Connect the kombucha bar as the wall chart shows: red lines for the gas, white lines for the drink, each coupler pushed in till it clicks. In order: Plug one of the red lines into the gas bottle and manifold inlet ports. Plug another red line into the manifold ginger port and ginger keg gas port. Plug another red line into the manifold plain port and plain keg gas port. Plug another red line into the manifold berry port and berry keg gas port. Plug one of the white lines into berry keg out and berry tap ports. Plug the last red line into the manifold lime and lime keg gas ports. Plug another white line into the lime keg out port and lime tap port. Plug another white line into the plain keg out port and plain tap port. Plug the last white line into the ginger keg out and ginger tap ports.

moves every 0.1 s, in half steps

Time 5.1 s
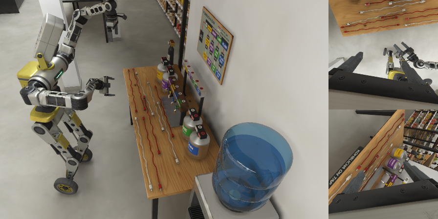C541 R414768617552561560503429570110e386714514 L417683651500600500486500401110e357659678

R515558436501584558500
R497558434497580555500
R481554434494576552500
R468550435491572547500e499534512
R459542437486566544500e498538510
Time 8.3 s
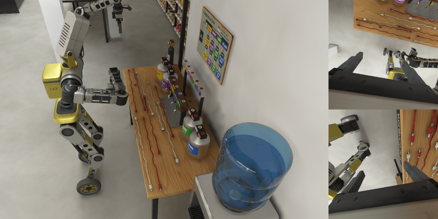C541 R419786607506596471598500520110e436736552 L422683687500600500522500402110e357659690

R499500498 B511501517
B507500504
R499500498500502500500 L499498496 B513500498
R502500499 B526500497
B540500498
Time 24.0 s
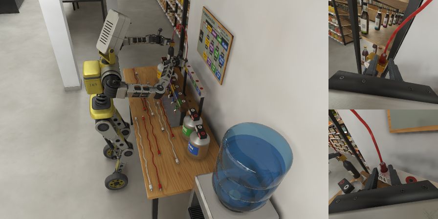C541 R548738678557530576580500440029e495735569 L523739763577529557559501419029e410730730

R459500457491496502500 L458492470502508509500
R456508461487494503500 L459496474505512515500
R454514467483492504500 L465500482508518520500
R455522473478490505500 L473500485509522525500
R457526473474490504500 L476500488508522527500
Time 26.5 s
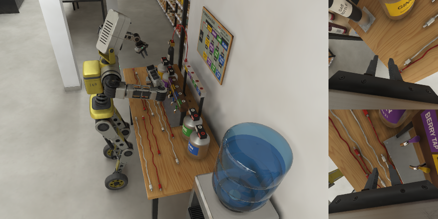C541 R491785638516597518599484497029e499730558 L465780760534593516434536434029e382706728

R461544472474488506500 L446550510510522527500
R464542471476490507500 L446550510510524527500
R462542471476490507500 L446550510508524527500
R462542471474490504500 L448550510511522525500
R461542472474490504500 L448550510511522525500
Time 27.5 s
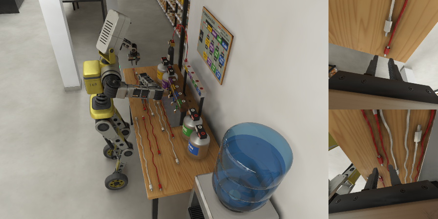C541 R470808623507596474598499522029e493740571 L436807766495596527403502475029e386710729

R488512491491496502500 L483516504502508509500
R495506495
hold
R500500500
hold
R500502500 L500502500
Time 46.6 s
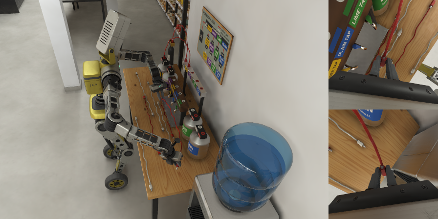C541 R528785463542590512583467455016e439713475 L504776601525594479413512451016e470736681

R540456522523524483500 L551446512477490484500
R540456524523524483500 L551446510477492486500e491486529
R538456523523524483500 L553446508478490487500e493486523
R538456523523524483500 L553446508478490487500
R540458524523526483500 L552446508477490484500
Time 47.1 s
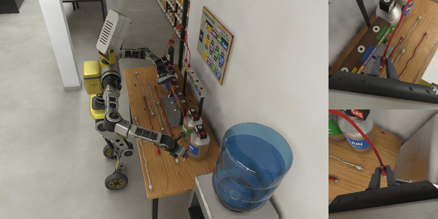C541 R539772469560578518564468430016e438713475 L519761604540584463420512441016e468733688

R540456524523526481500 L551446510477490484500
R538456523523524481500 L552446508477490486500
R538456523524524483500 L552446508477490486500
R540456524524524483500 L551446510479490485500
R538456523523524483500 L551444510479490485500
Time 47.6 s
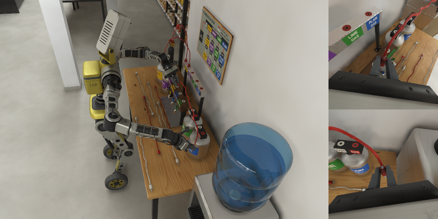C541 R549762475574565518542476413016e438712475 L532747606553569452427509432016e467733691

R536456523523524483500 L552444508477490486500
R538458523523524481500 L552444508477490486500
R538460523523526483500 L552446508477490484500
R536462523523526483500 L552448506479488485500
R529472527518522486500 L548460499482488488500
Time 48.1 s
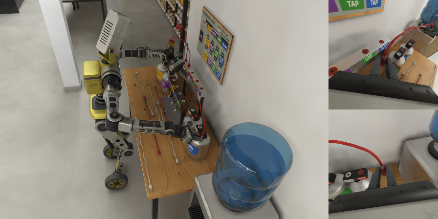C541 R560749482588546509515492401016e440713475 L548731608568548445436503424016e467734689

R521484534511520488500 L544472488486488489500
R518492535509518490500 L541480483490488491500
R517498541507518489500 L540486477492486492500
R514506546504518491500 L543492467494484490500
R512508552502518490500 L544498459494484492500
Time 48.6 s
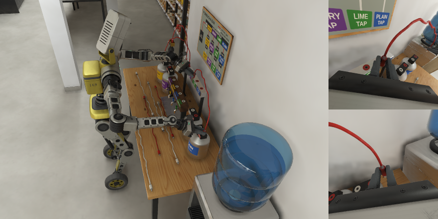C541 R565747492593538499499499400016e445716476 L558726604577538449444501417016e471734679

R512512554500518490500 L547498456494482492500
R513514560500520490500 L550500454496480491500e517490428
R512514556500518492500 L543502457497482493500
R507508539499512494500 L530500468497488495500
R503504521501506496500e522506509 L517500481497492495500
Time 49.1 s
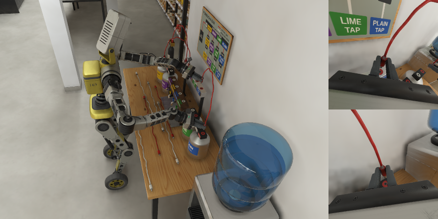C541 R568751507594530482482500402016e455722480 L571726592587530461459500409016e475732662

R500500510500502498500 L506498493
hold
R500502500
L500500500
hold
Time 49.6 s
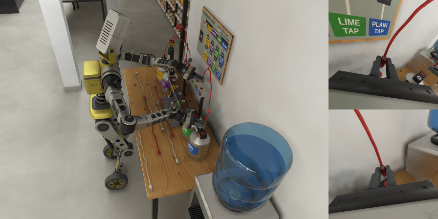C541 R568751509594529481481500402016e456722481 L572726591588529462461500408016e475732660

hold
R500506500 L500506500
R500516500 L500516500
R500528500499500498500 L500528500
R500536500 L501534502
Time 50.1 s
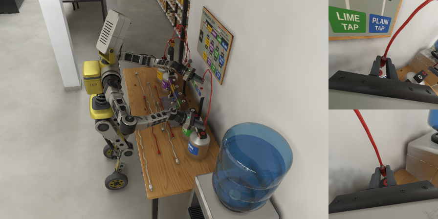C541 R568754509594528481481500402016e457723481 L572729591588529462461500408016e475734660

R500536500 L501534502
R500530500 L500530502
R500524498 L500526500
R500520500 L500520498
R500512500 L500514500
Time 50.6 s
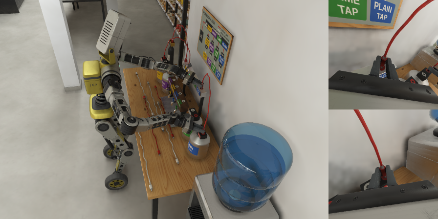C541 R568762509594527481481500402016e458725482 L572736591588528462461500408016e473739660

R500512500 L500512500500500500500
hold
hold
hold
hold
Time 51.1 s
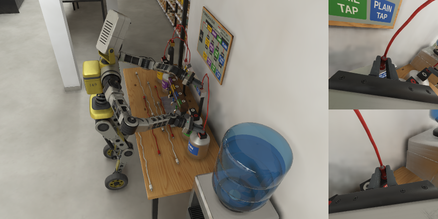C541 R568762509595527481481500402016e458726482 L572737591588527462461500408016e473740660

R500516498 L502516500
R500526498501500504500 L502526500501500504500
R502534499503500507500 L502534499503500507500
R502544499502500511500 L502544499504500511500
R502546499502500511500 L502548499
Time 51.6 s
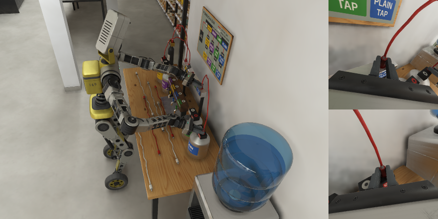C541 R568765509594527481481500402016e459727482 L572739591588528462460500408016e473740660

R502540499 L502540499
R502532499 L502532499
R502520499501500506500 L502520499503500507500
R500510500501500504500 L502510500
R500500500500500502500 L500500500501500502500
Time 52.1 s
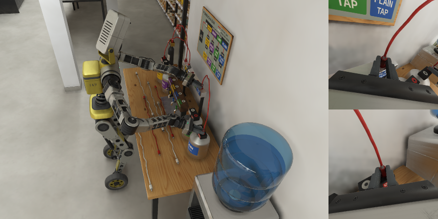C541 R568765509594528481480500402016e459727482 L572739591588528462460500408016e473741660

R500498500 L500498500
hold
hold
hold
hold
R500496498 L500496500
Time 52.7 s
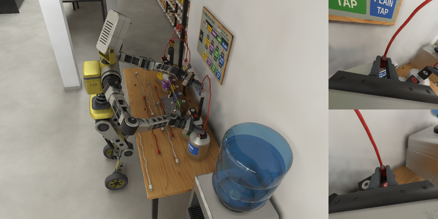C541 R568765509594528481480500402016e459726482 L572739591588529462460500408016e473740660

hold
hold
L500500500500500500500
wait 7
R500496500500500498513 L500500500500500500510
hold
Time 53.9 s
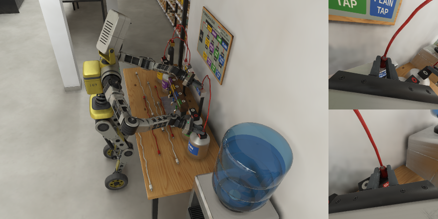C541 R568764508594528481480500402029e458726482 L572739591588529462460500408016e473740660

hold
hold
R498502501 L498500501
R489500502 L489496504
R477498503 L479492510
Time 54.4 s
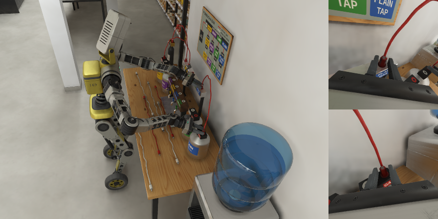C541 R567764509594528482481500402029e458726482 L572739591588529462460500408026e473740661

R463494510498500501500 L463492518
R454492514495496503500 L449496525501500502500
R453496518492492508500 L439502533506502508500
R456502521489488512500 L436508538509504512500
R468510523486482515500 L434516544512506517500
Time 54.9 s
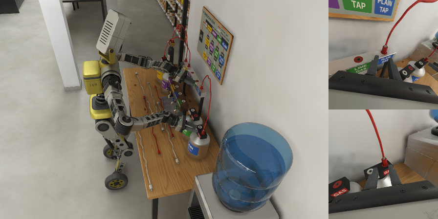C541 R556763513593532485486494401029e451721478 L557738599586535462459502409026e469745673

R476514525483478519500 L436524547516508520500
R480516524481476520500 L438528547517508523500
R480516524479476520500 L438528547517508523500e485484554
R480516524479476520500 L436526547517508523500e483482554
R480516524481476520500 L436526547517508523500
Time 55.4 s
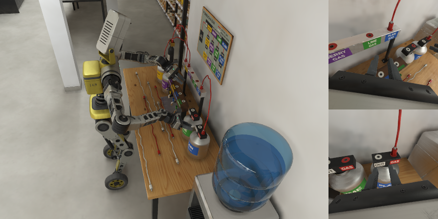C541 R549767519588547498511475404029e448719477 L540745612574556463452506413026e464743689

R480516522481478520500 L436526547517508523500
R478516524479478520500 L435526549517508523500
R478516524479476520500 L435526549517510523500
R478516522481476520500 L435526549517508523500
R478516522481476520500 L435524549517508523500
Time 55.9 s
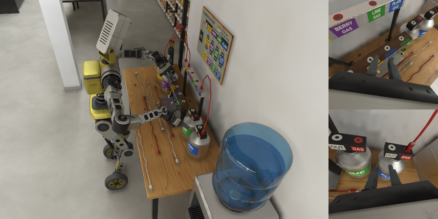C541 R543771526577564506537462415029e448718477 L522752625558575469444509418026e458740700

R478516522479476520500 L435524550517508523500
R478518522479476520500 L435526550517508523500
R478518522481476520500 L437526549515508522500
R478520522481478520500 L445530551516510520500
R480524522479478520500 L457536554517512516500
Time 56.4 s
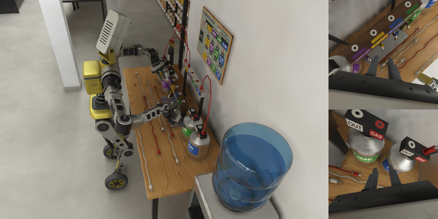C541 R537776532562578508562457434029e452720478 L504759638540589477435510424026e451738709

R485530521479476520500 L468544556516514512500
R487534522479476520500 L476550558514516509500
R487536522481476520500 L482552559513518507500
R487534522481478520500 L486552560513518507500
R487534522479478520500 L486552558515518508500
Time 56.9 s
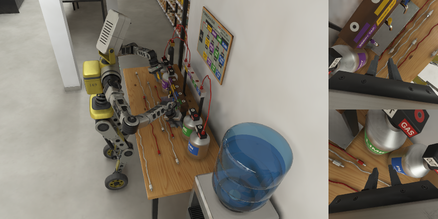C541 R533785538545589504582461459029e461725483 L498773654529594484423513437026e439739718

R487536520479476520500 L488552559513518507500
R485536519481476520500e537512525 L488554561513518505500
R485536519481478520500 L486554560513516505500
R487534520479478520500 L486552560513516505500
R487534520479476520500 L488552559515518508500
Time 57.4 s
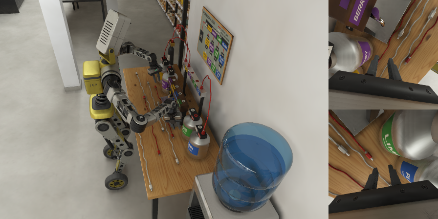C541 R529795543527596493595472486029e471730491 L494788671522597492413516453026e428739723

R487534520481476518500 L488552561515518508500
R487534520481478518500 L486552558513518505500
R487534520479478520500 L486552560513518505500
R489532520481478520500 L488550559513516505500e482494508
R490528516484480517500 L490544553511514505500
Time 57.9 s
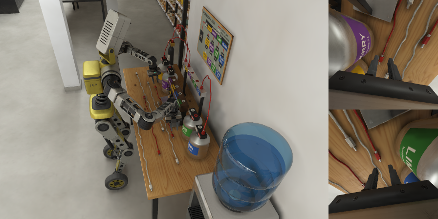C541 R526805548512597479599490511029e481735501 L491802687515599502406515470026e422739725

R491522512485482513500 L492536543509512504500
R493516511489488510500 L493528531507510504500
R496510507494492507500 L495516519506506501500
L498506508
hold
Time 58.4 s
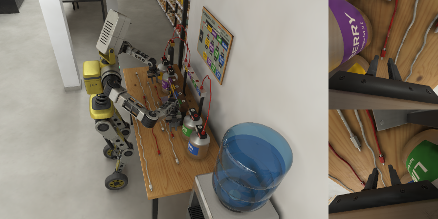C541 R524808551506596472598500522029e484738507 L489808695513599507403514479026e420739726

R500500500
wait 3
R500502500
L500502500
hold
hold
R500502500 L500502500
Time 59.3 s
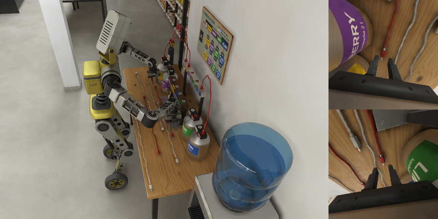C541 R524809551506596472598500522029e484738507 L489809695513599507403514478026e420739726

R502514500 L502514500
R502528500 L504528501
R504544501500498500500 L506544501500498500500
R505550503 L508550502
R505540503 L506540501
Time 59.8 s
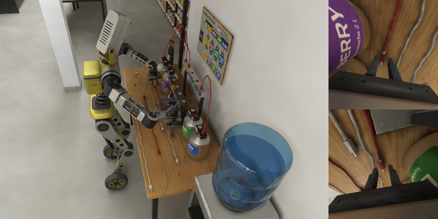C541 R525817551506596472597500523029e484742509 L490818695513599507404514478026e422743724

R504524501 L504522501
R502514499 L500514500
R502512499 L500512500
R502514500 L502510500
R502510500 L502506499
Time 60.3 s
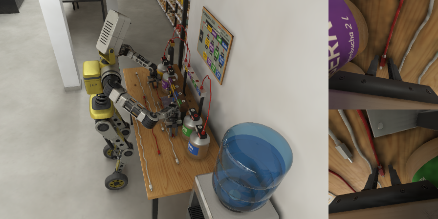C541 R526822551506596472597500523029e485744511 L491822695513599507404514478026e423745723

R500502500
hold
hold
R500500500498500500471 L500502500500500500474
hold
R502500500500500500500
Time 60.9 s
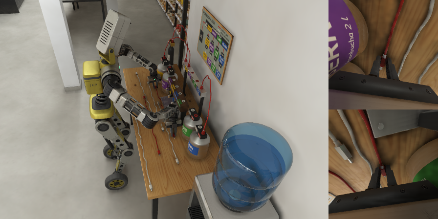C541 R526822551507596471597500523016e485744511 L491822695513599507404514478016e423745723

hold
R500496500 L498498500
R496490501 L494490499
R492476500502500500500 L491476496498498500500
R488462499504500501500 L487462495497496497500
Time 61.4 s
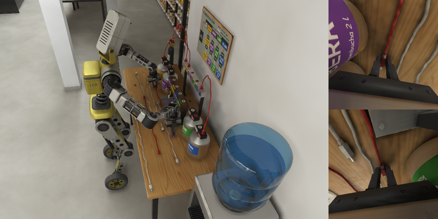C541 R525820551507596472597500523016e484743510 L490820695513599507404514477016e422744724

R485452501508502500500e492474473 L485452494493494494500
R488446506514502501500e489468469 L487444495488490489500
R492442508522504503500 L492442498483486484500
R495442511528506502500 L498442500480484481500
R499444514530504503500 L502444500478482478500
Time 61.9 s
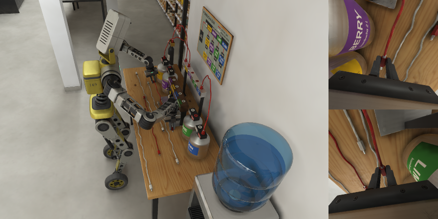C541 R522805553505599488598497520016e480735501 L487805694525597497409522465016e411735729

R499444514530504503500 L504444501477480476500
R501444515530506503500 L506442501477480476500
R501442515530506503500 L506442501476480478500
R501442515530504503500 L503442503476480478500
R501442515533504501500 L503442503477480476500
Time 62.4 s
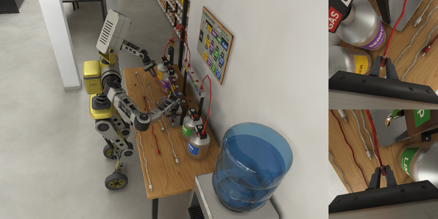C541 R522789557503599516599495514016e474730493 L488789695547587484424531443016e398724731

R499442514533506501500 L505442503479480477500
R501442515530506503500 L505440503478480478500
R503442515530506503500 L508440502476480478500
R505442515530504503500 L512442503477480476500
R506442518532504503500 L514442501477480476500
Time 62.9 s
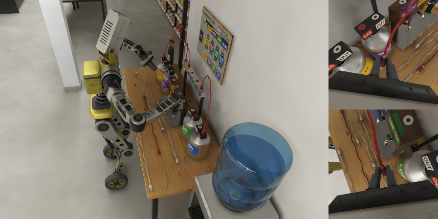C541 R523773561502590544600494507016e468726488 L490772695568570478444531423016e387713730

R510442519532506503500 L518442502477480476500
R512444519531506501500 L520442503479480477500
R510444519531506501500 L520444503479480477500
R510444519530506503500 L520442501477480476500
R512442519530504503500e497494497 L520442503477480476500
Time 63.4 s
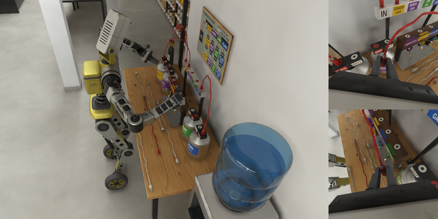C541 R525757566503573568600495500016e466725486 L495756696586548481467523409016e382710729

R511442521533504501500e497492497 L519442505476480478500
R510442519533506501500 L519442507476480478500
R512442519530506503500 L519444505476478478500
R513444522528506502500 L519446505478478478500
R517450533527510500500 L521454505482480481500
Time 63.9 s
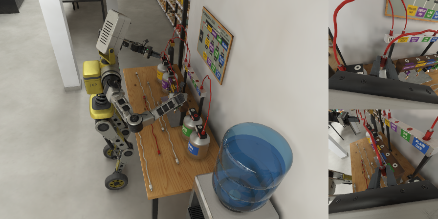C541 R529741572506551586600498494016e466725486 L501741697596525491489508401016e382714729

R524458549523516499500 L522468503485484484500
R532468567516522500500 L526488504490486491500
R540476583511528498500 L528508504494486499500
R544484594507532497500 L531518501497486503500
R547486597505534497500e554488543 L531522501499488506500
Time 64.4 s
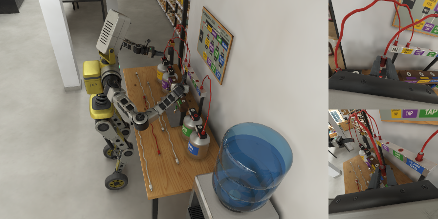C541 R537733589523539589597499475016e474727492 L507738698598518502502500400016e392717731

R547486597505534497500e558480552 L529524501499490506500
R543486596505532497500e560476561 L529524501501490506500
R542486594505530497500e559482571 L529524501501490506500
R542488592505530497500e557502583 L527524500499490506500
R543488590505532497500 L527522500499490506500
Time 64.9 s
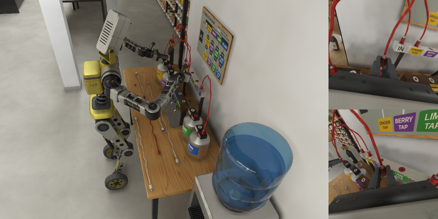C541 R550729618551534579584499446016e490723511 L516745698596524512513499401016e404720731

R543488588505532497500 L527522500501490506500
R541488581503530497500 L524520502501490504500e540502497
R535490570503528497500 L520516501499492504500
R527492553503522497500 L516512500499494504500
R518496535502514499500 L510508500500496502500
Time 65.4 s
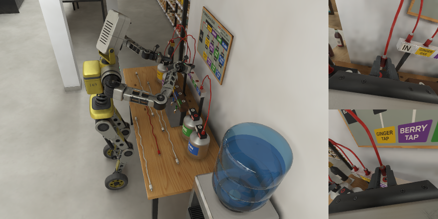C541 R559726637569530566569500428016e499728536 L522750698594529520520500402016e414722730

R512498519500508500500 L506504499500498500500
R504498507500504500500
hold
hold
hold
